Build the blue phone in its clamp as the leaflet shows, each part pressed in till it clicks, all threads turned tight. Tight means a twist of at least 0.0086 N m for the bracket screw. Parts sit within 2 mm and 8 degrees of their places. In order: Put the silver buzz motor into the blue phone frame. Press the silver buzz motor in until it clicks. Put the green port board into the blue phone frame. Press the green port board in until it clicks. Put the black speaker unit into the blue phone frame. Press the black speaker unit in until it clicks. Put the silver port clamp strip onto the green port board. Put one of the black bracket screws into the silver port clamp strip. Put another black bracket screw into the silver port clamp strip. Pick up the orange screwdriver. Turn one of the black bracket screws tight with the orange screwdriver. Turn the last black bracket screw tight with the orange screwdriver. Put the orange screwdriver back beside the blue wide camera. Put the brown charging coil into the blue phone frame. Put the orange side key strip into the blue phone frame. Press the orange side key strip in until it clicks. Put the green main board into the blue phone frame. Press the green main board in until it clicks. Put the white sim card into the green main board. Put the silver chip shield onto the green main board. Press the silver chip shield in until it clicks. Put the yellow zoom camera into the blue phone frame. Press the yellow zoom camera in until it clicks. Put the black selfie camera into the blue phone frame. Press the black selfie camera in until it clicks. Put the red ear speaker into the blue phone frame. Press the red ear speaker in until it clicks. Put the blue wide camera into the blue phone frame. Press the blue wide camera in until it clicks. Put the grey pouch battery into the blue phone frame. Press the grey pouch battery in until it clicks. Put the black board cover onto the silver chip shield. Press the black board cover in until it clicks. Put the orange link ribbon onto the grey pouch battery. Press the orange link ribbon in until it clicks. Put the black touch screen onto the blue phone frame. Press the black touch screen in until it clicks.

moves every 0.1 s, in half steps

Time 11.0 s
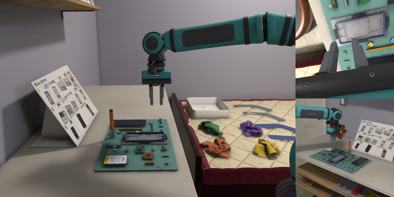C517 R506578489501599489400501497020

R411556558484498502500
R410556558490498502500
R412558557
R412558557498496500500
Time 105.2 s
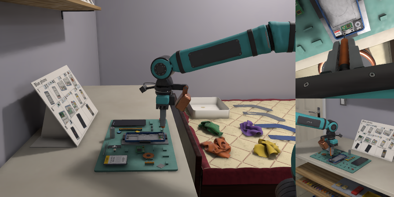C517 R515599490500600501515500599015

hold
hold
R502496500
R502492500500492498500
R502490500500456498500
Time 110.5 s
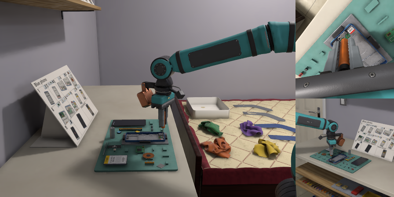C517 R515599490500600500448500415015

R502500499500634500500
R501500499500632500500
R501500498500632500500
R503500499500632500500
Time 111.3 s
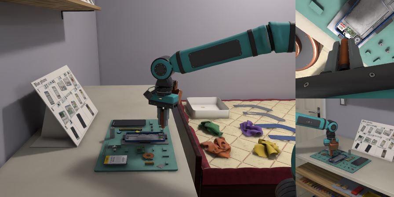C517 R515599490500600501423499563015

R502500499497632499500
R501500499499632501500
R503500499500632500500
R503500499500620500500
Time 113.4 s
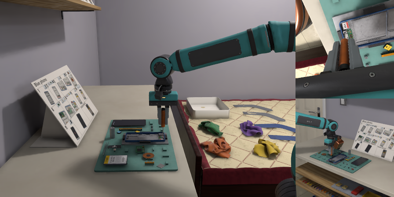C517 R515598490500600500400500492015

R502496498500368500500
R502496499500370500500
R503498499500370500500
R503498500500370500500
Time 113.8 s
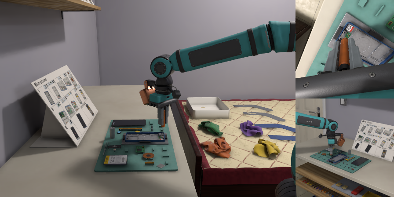C517 R515598490500600500436500423015

R503498500500368500500
R502498499500368500500
R502498499500368500500
R502498500500370500500
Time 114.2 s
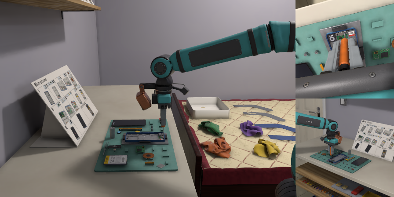C517 R515598490500600500511500401015

R502496500500370500500
R500498500500368500500
R501498498500368500500
R501498498500368500500
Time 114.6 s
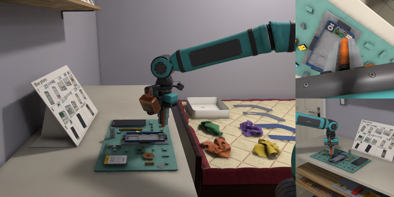C517 R515598490500600500579500439015

R502498499499370498500
R502496499499370498500
R500498500500368500500
R502498500500368500500
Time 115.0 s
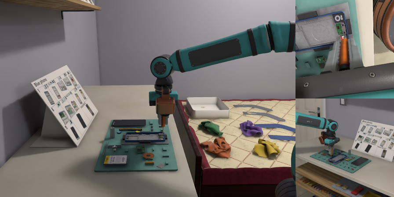C517 R515598490500600500599500514015

R502498500500368500500
R503498499501370498500
R501500498500396500500
R501506499501440501500
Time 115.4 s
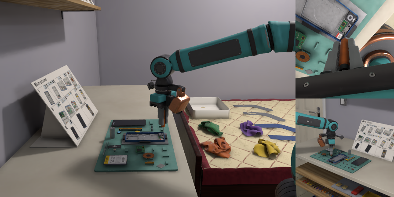C517 R515598490500600500562500579015

R502508499501506502500
R502504499500566500500
R502500499500608500500
R502500499500626500500
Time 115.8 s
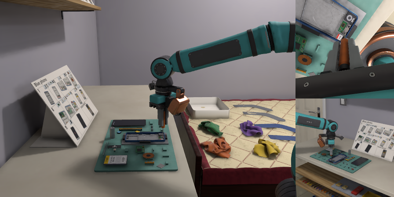C517 R515599490500600500578500562015

R503500500500632500500
R503500499500634500500
R502500501499634502500
R502500500500634500500
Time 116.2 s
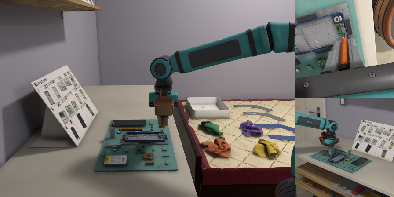C517 R515599490500600500599500488015

R502500500500632502500
R502500499500632500500
R502500499501634502500
R503500500500634500500
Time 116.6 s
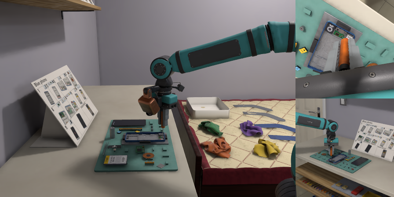C517 R515599490501600500568500427015

R503500500502634501500
R503500499500632500500
R502500499502632500500
R502500498500634500500
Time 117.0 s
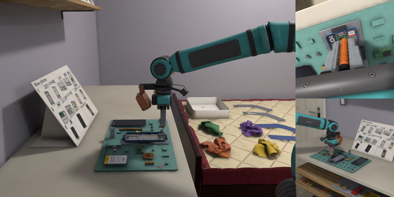C517 R515599490500600500485500401015

R502500500500634500500
R502500499500634500500
R502500499500632500500
R501500499501632499500
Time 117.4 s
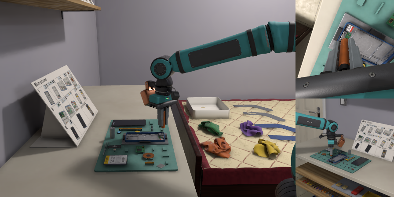C517 R515599490500600500419500442015

R501500498500632500500
R503500499500634500500
R502500498500634500500
R502500498500634500500
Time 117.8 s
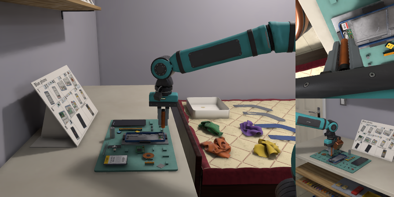C517 R515599490500600500402500518015

R502500500500634498500
R502500499500634500500
R502500499500632500500
R501500499500632500500
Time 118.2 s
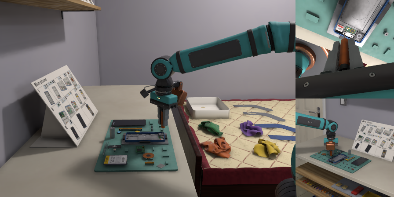C517 R515599490500600501445499583015

R503500499498632499500
R502500501498620499500
R502500500498580500500
R502500500500540500500
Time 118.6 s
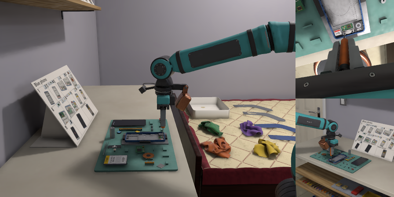C517 R515599490500600500511500599015

hold
hold
hold
R502496500
R502492500500494500500
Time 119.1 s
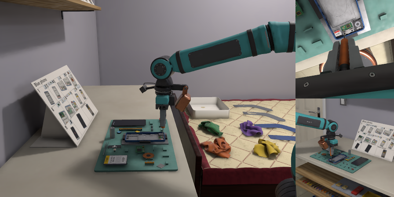C517 R515599490500600500516500599015

R502492500500456500500
R502492498500412500500
R502496498500382500500
R502496498500372500500
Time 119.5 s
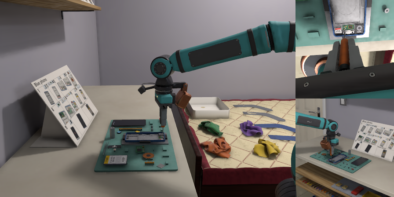C517 R515598490500600500484500599015

R502498499500370500500
R503498499500368500500
R501498498502368501500
R502498499501368502500
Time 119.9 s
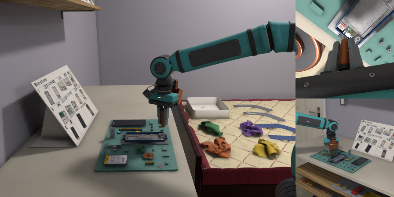C517 R515598490500600500419501558015

R502498499501370502500
R502498499500370500500
R502498500500370500500
R502496500500368500500
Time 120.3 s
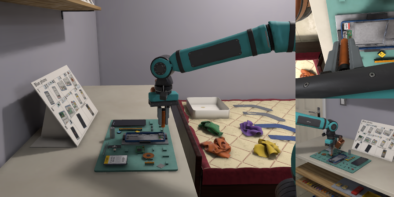C517 R515598490500600500404500473015

R502496501500368500500
R503498499499368502500
R503498500499370502500
R502498499500370500500
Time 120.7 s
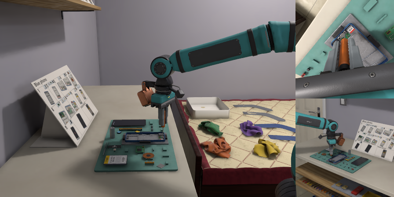C517 R515598490500600500445500417015

R502498499501370502500
R502498499500368500500
R502498500500368500500
R502496500500368500500
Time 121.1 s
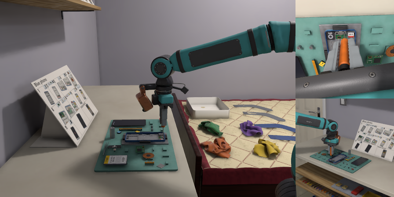C517 R515598490500600500521500402015

R500498500500368500500
R503498499500368500500
R501498498500370500500
R502498499500370500500
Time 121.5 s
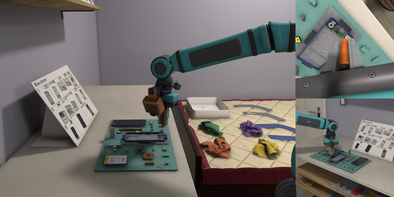C517 R515598490500600500590500456015

R502496499500370500500
R502498499500368500500
R502498500500368500500
R500498500500368500500
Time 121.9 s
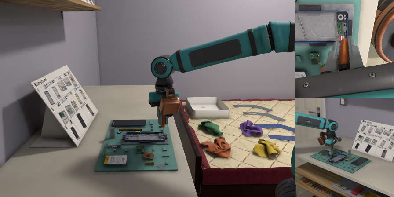C517 R515598490500600500597500524015

R500498500500370500500
R501500498501396498500
R501506499503440500500
R502508499503504500500
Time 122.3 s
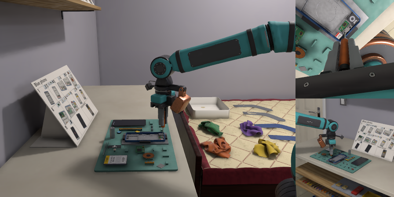C517 R515598490500600500555500583015

R502504499501566502500
R502502499500608500500
R503502500498628501500
R503502500499632502500
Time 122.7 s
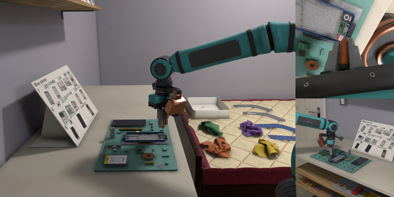C517 R515599490500600501589499546015

R503502499499634502500
R502502499500634500500
R502502500498634500500
R502502500498634500500
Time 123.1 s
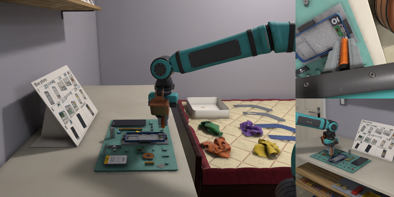C517 R515599490500600501598500478015

R502502499500634500500
R502502499500634500500
R502502499501632502500
R503502500502632501500
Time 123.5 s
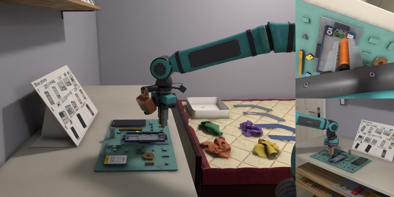C517 R515599490501600500552500415015

R503502499500634500500
R502502499500634500500
R502502498500634500500
R502502498502634500500
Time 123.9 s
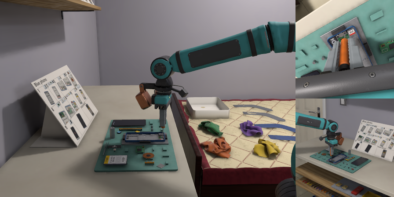C517 R515599490500600500475500403015

R502502499500634500500
R502502499500634500500
R501502499500632500500
R501502498500632500500
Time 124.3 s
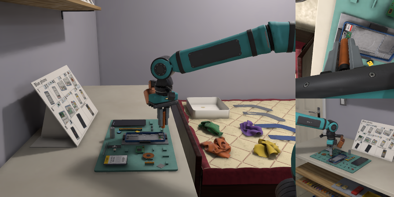C517 R515599490500600500409500459015

R503502499500634500500
R502502498500634500500
R502502500500634500500
R502502500500634498500
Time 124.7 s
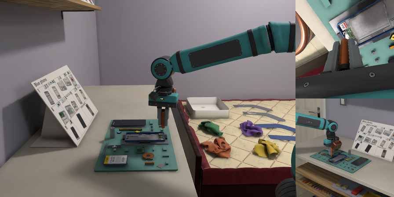C517 R515599490500600500407500537015

R502502499499634498500
R502502499499634498500
R501502499500632500500
R503502499500634500500
